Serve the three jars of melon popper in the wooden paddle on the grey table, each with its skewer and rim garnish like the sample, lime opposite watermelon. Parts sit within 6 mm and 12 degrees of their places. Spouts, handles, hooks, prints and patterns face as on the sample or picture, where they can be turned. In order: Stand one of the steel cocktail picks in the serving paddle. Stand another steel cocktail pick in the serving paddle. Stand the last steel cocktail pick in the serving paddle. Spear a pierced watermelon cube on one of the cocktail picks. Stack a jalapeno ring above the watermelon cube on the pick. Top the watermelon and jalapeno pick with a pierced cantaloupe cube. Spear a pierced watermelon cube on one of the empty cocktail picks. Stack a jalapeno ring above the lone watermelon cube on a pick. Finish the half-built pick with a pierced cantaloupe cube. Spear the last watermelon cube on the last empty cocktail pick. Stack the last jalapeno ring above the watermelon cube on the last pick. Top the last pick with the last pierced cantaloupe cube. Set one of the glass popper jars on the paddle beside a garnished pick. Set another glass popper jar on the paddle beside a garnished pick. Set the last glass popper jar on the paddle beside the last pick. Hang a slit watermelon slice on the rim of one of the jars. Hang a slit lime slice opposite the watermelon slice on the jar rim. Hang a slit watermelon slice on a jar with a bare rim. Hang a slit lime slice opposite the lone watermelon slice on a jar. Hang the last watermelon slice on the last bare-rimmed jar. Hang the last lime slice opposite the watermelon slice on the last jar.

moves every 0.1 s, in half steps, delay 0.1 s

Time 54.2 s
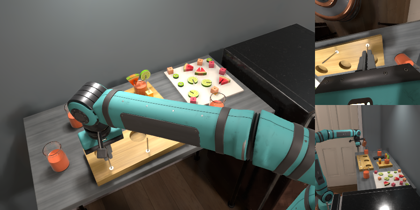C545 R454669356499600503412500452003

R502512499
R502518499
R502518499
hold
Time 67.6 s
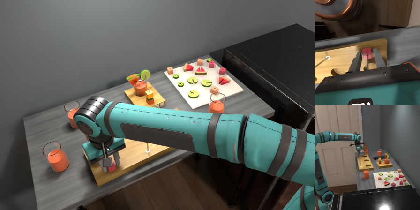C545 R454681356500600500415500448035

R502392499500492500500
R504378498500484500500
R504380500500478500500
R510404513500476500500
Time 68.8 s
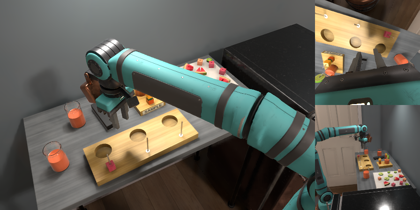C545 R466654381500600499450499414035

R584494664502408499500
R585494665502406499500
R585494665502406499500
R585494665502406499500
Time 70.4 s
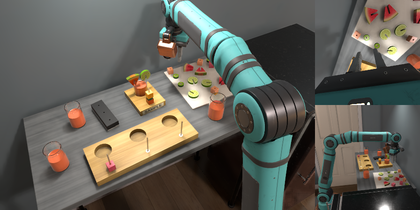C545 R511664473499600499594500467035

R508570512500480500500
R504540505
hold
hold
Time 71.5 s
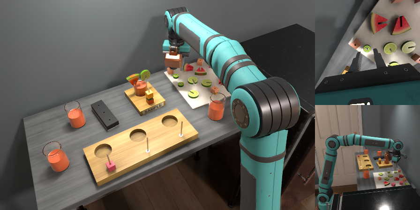C545 R512678477499600499598500480035

hold
hold
hold
R500510496502500499500
R499524494
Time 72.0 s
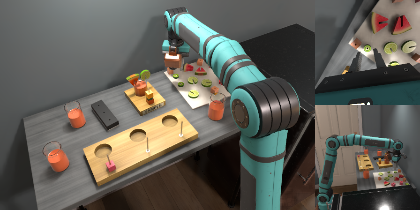C545 R512678477499600499598500480035

R499540494
R500546496502500499500
R501544497
R501536497
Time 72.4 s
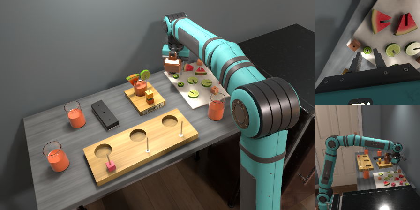C545 R512684476500600500598500480035

R501524497
hold
hold
hold
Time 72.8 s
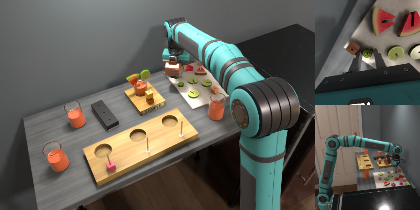C545 R512688476500600500598500480035

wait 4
R502496499
hold
hold
R501498497500500500487
hold
hold
hold
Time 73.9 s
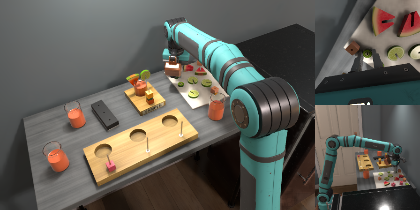C545 R512688476500600500598500480026

R501488497
R501470497500500500496
R501438497500506500500
R501398497502516499500
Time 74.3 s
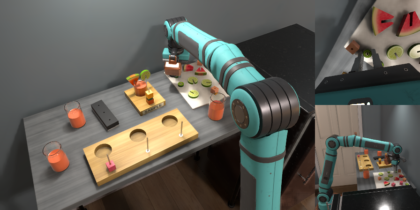C545 R512686476500600500598500480025

R499368498503530501500
R498352496500540500500
R491358482500548500500
R480374458500552500500
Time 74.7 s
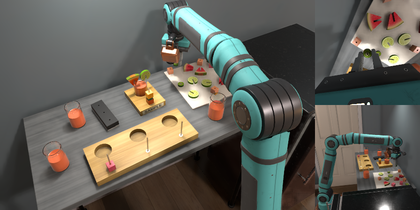C545 R512668476500600501594500466025

R463398422500560500500
R446422386500568500500
R431450360500580500500
R424472344500588500500
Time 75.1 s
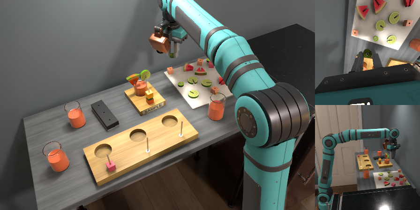C545 R506653465501600500579500438025

R417488336501594502500
R418498331501598502500
R417502329499602503500
R417504329499604503500
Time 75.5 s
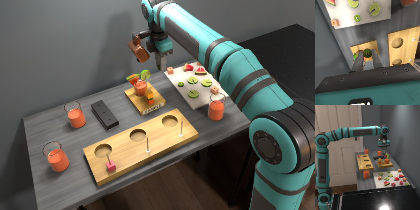C545 R494651441501600501541500409025

R417504329499604503500
R417506329498604501500
R417504329498602501500
R417506329498600501500
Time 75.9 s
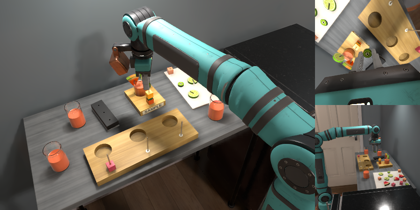C545 R482652415501600500488501401025

R417506329499596503500
R417504329501592502500
R417504329499586503500
R417504329498578501500
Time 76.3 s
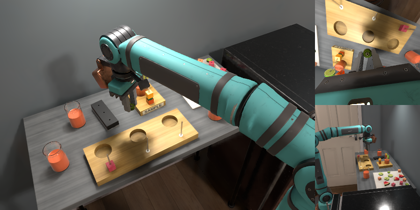C545 R469653390501600500442501418025

R422504340498568501500
R430504356498556501500
R442504383498542501500
R459502413498528501500
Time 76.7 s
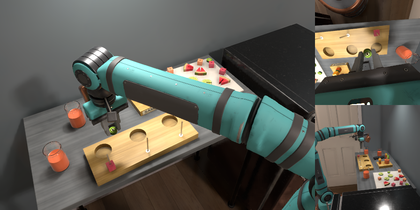C545 R458654367501600500418501443025

R473500442498516501500
hold
hold
R499498494501502502500
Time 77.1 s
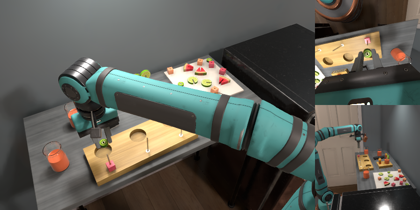C545 R453654358501600500413500451025

hold
hold
R502498499500500500500
hold
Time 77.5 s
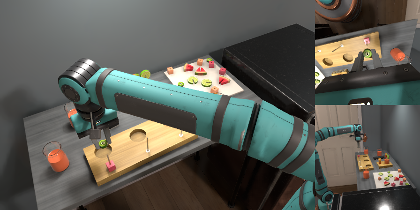C545 R453654358500600500412500452025

R504500498
R506508493
R508520489
R507534488
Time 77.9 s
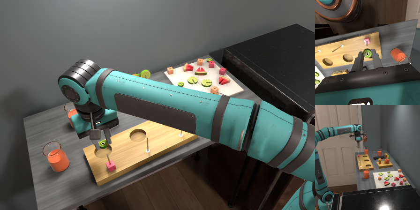C545 R453655357501600500412500452025

R506542490
R506544493
R503538496
R504532498
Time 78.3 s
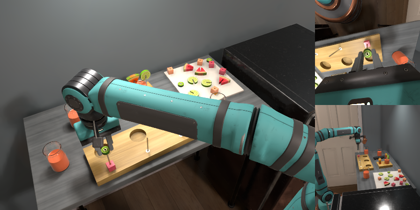C545 R454661356501600500412500452025

R502526499
R502518499
hold
R504502498
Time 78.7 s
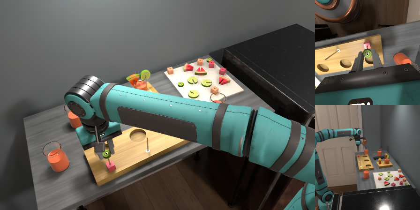C545 R454666356501600500412500452025

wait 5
R504498500
hold
hold
R504514498501502502500
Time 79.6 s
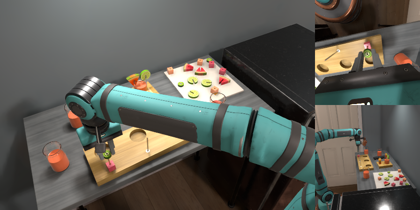C545 R454666356501600500413500452025

R502530499
R502550499
R502560499
R502558499
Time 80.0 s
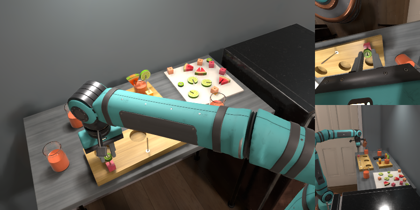C545 R454671356500600500412500452025

R502544499
R502528499
hold
hold
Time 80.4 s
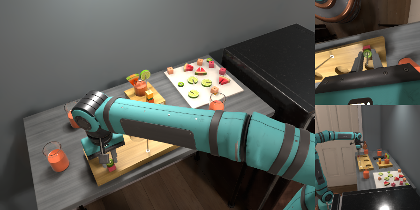C545 R454678356500600500412500452025

hold
R504500498498500501513
hold
hold
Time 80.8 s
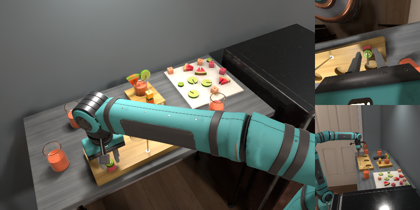C545 R454678356500600499412500452038

hold
R502494499
R502480499
R502460499
R504428498
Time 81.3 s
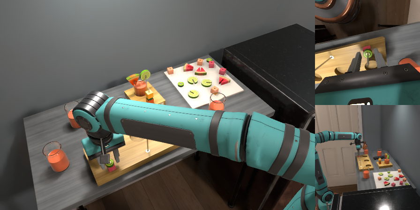C545 R454678356500600499412499452038

R504402498
R502392499
R505400502500498500500
R517424512
